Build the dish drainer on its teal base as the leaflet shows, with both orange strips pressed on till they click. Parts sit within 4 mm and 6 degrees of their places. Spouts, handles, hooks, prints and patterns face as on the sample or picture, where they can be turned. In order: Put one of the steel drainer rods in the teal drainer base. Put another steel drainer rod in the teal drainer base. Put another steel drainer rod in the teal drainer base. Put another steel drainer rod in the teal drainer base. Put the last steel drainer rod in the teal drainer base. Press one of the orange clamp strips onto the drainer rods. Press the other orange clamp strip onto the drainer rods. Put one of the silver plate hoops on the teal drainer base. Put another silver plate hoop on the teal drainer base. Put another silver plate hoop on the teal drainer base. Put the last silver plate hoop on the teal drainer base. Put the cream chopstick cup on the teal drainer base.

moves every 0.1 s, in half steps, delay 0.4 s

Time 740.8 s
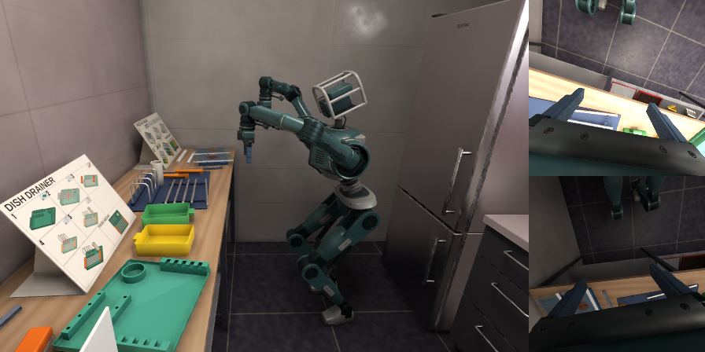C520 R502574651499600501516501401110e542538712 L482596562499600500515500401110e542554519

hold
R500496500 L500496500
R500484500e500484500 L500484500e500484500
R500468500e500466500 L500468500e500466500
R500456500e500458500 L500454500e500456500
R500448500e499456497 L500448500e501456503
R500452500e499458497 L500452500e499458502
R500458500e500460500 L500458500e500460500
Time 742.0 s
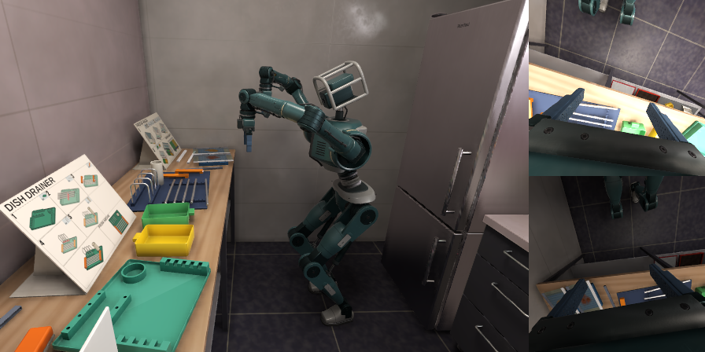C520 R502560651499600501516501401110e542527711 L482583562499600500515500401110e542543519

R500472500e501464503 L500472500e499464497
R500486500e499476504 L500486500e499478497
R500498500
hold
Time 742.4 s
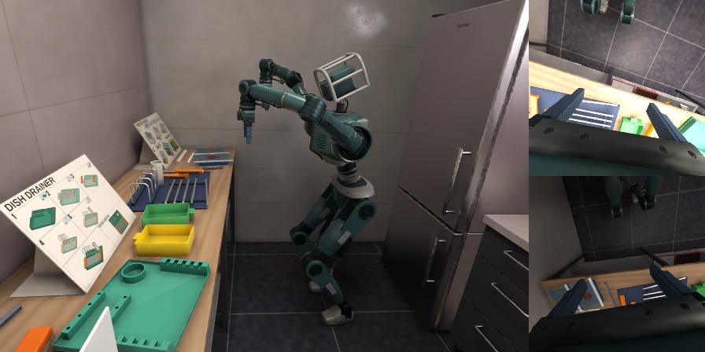C520 R502551651499600501515501401110e542518711 L482574562499600500515500401110e543534519

hold
hold
hold
B501501501
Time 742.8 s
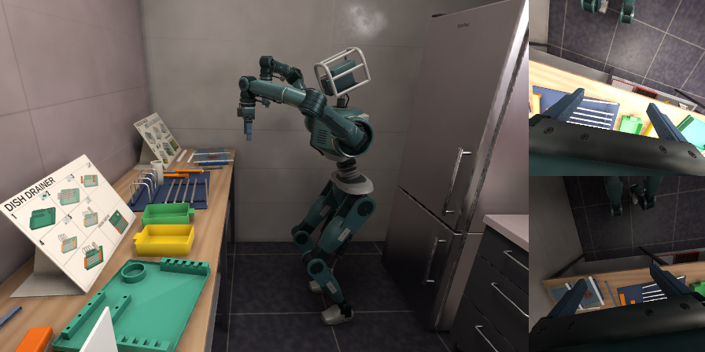C520 R502549651500600501516501401110e542512712 L482572562499600500515500401110e542529519

B505504503
B509508506
B513511509
B516515511
B519518514
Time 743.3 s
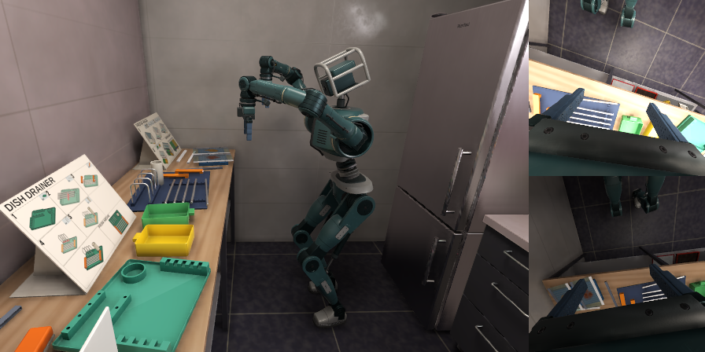C520 R502549651499600501516501401110e541512711 L482571561499600500515500401110e542529518

B523521516
B526523518
B529526520
B531529523
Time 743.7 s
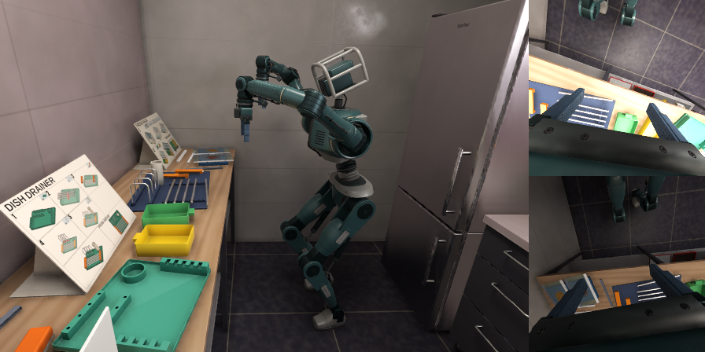C520 R496549642499600501519501402110e532512701 L478571551499600500518500402110e540529509

B533531524
B536533526
B538535527
B539537528
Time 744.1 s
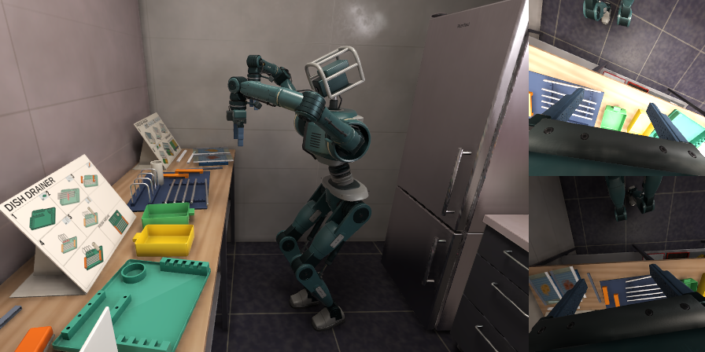C520 R486549626499600501524501403110e521512689 L473571535499600500523500403110e537529497

B540538529
B541538529
B542538529
B542539530
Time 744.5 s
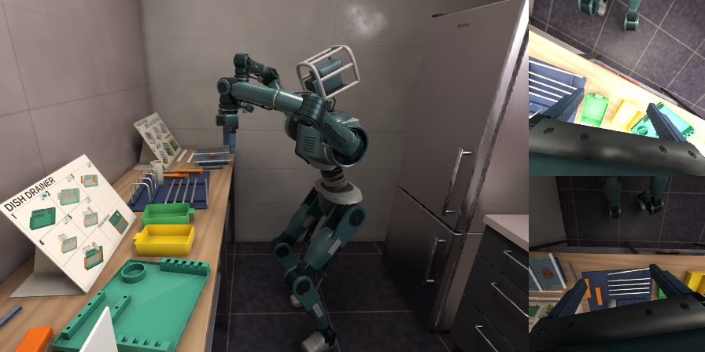C520 R470549596499600501532501405110e498512658 L466571504499600500532500405110e533529469

B542539530
B541539530
B540538529
B540537528
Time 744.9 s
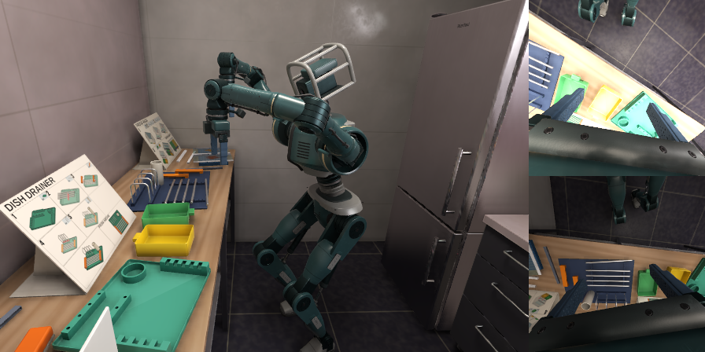C520 R458549564499600501541501409110e479512628 L462571472499600500540500408110e531529443

B538535527
B536534526
B534532525
B532530523
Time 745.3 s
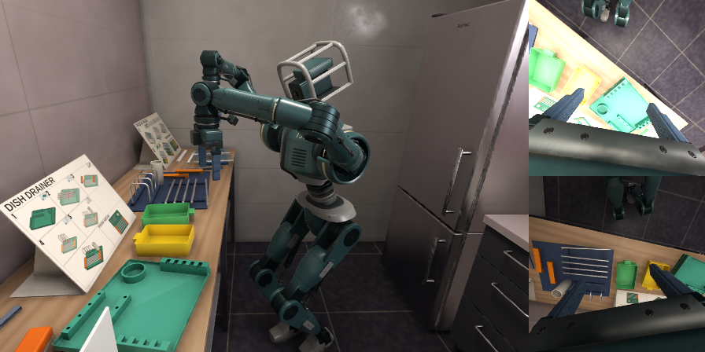C520 R448549531499600501549501413110e463512597 L461571440499600500549500413110e533529417

B530527521
B527524519
B524521517
B520519515
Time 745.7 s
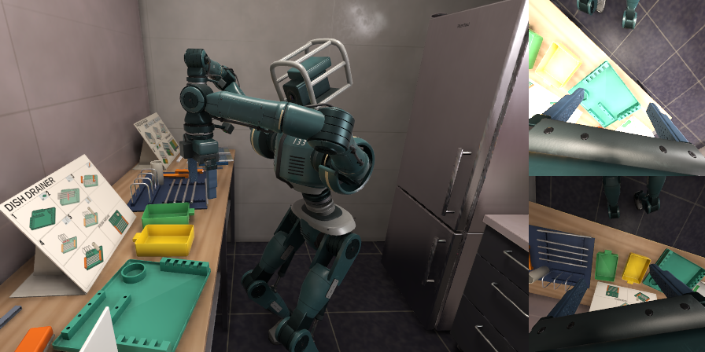C520 R442549501499600501556501417110e452512570 L462571412499600500555500417110e535529396

B517516512
B513512509
B510508507
B506505504
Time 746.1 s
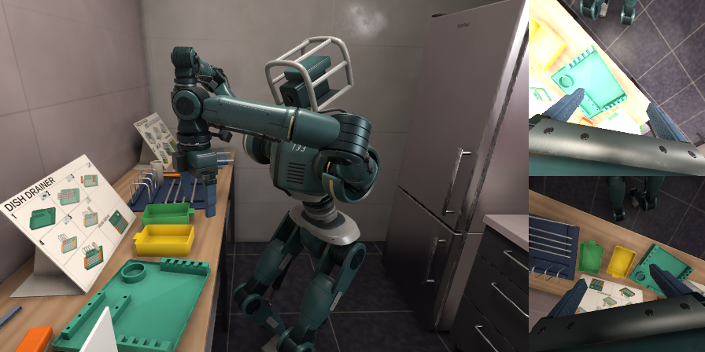C520 R439549480499600501560501420110e446512551 L464571392499600500560500420110e538529381

hold
hold
hold
hold
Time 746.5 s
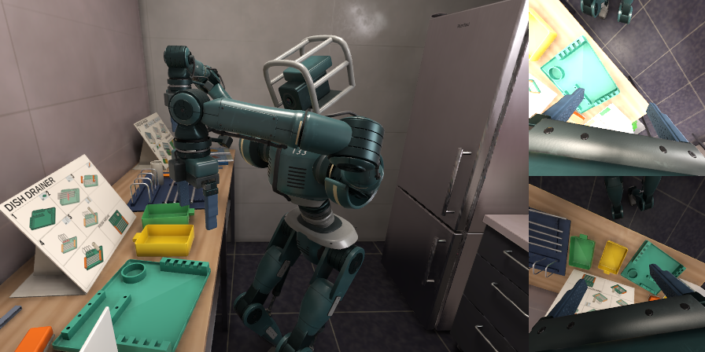C520 R438549470499600500563501422110e443512542 L466571383499600500562500422110e540529375

hold
hold
hold
R500522519500510500460 L521518497500496500500
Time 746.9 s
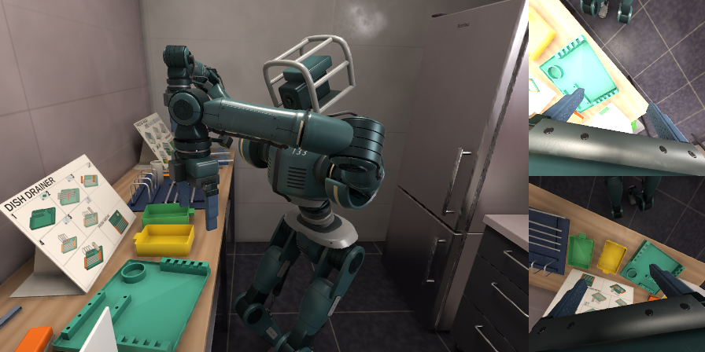C520 R439549470499600500563501422110e444512542 L466571383499600499562500422110e540529375

R498544539500520500460e486530543 L545538494500492500500
R499560557500528500460e475550560 L565550492500490500500
R499568567500534500460e470566567 L579556490500488500500
R499572571500536500460 L589556489500486500500
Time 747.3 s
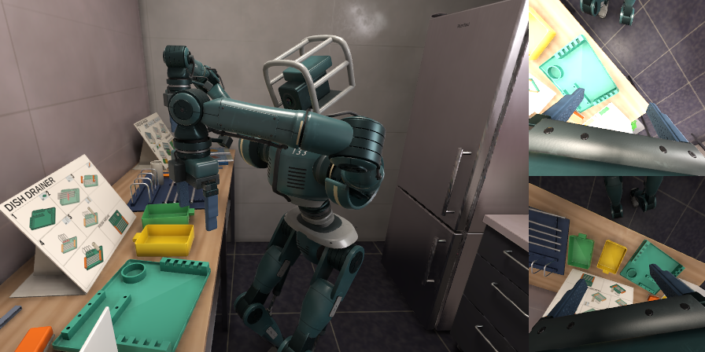C520 R438549471499600500562501421110e444512542 L466572383499600499562500422110e540529375

R500570569500536500460e487572568 L594550488501484498500
R500566569500536500460e490580566 L597542487501484498500
R496564572500536500468e500582565 L599536488501484498500
R498560573503536499500e504588560 L601530488501484498500
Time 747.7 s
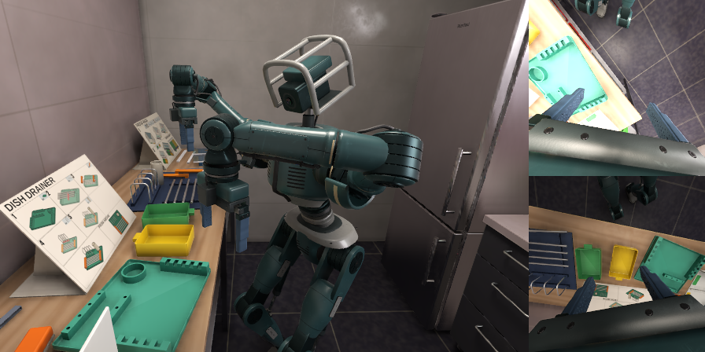C520 R438563484499600500542501409074e439523555 L482584380499600499569500428110e553533369

R499558571503538499500 L603526486500484500500
R497556570500538500500 L603522486500484500500
R498552568500534500500 L599518488499484497500
R499538552502526501500 L578512491499488497500
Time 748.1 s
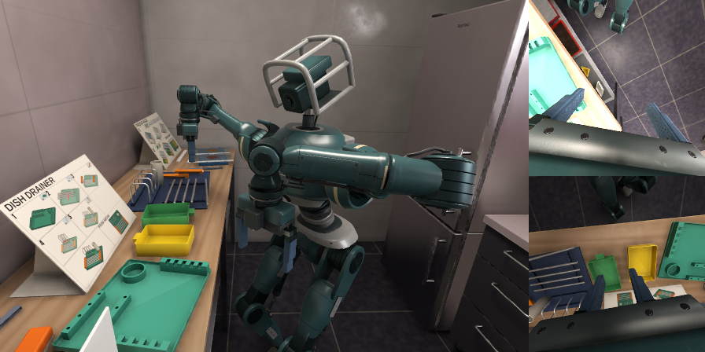C520 R437580502499600500512500401034e438546574 L506593377499600500578500438110e580544364

R497526537502520501500 L553508492501490498500
R497520529502516501500 L543508493501492498500
R498520528500514500500e522532517 L543506493499494497500
R500524533500516500500e534526525 L552506494498492499500
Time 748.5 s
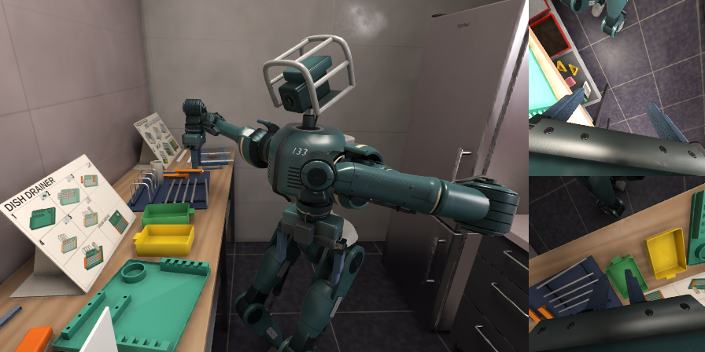C520 R437591516498600500486500401029e443566584 L527597375499600500585501447110e601557368

R498534551500526500500e558530536 L573512491500488500500
R496540567502534501500e577538543 L594518488500486500500
R498540573502536501500e585534539 L601522488500484500500
R497540570502536501500e590522538 L601524488501484498500e567558580
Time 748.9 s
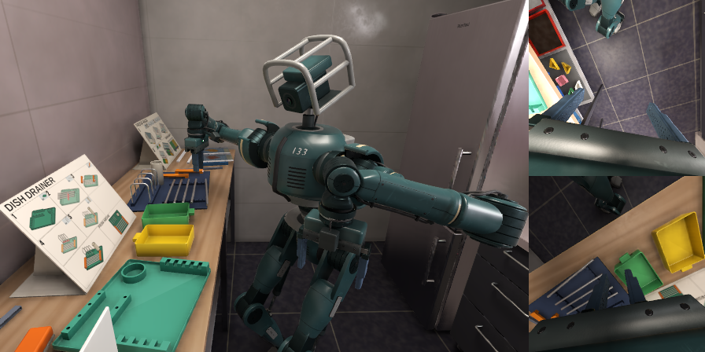C520 R437595521498600500475500403029e447572587 L536599373500600500588500452110e607562371

R497540570502536501500e595506534 L594526488501484498500e565528583
R496536572502536501500e594494528 L583526490501486498500e555512580
R496534572502538501500e591482522 L560520492500490500500e539502561
R496534572500538500500e588470515 L538514494498494499500e524494540
